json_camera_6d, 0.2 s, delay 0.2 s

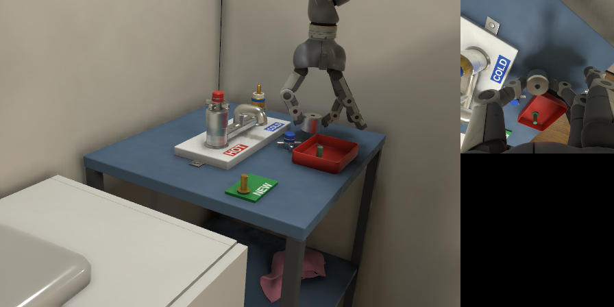R 188 -85 1047, -4 92 38, 100 6 -3, 40, tips 0 -32 176, 30 97 176, 0 31 178, -30 105 172. Base. Camera 369, 4 -92 -38
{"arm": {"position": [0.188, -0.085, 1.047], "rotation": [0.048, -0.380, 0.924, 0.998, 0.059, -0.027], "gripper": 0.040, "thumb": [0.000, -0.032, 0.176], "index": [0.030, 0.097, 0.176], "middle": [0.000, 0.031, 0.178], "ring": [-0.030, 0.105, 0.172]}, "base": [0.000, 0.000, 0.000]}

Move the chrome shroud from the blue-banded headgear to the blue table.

{"arm": {"position": [0.196, -0.063, 1.053], "rotation": [0.065, -0.380, 0.923, 0.997, 0.067, -0.043], "gripper": 0.025, "thumb": [0.000, -0.023, 0.173], "index": [0.030, 0.097, 0.176], "middle": [0.000, 0.017, 0.174], "ring": [-0.030, 0.109, 0.169]}, "base": [0.000, 0.000, 0.000]}
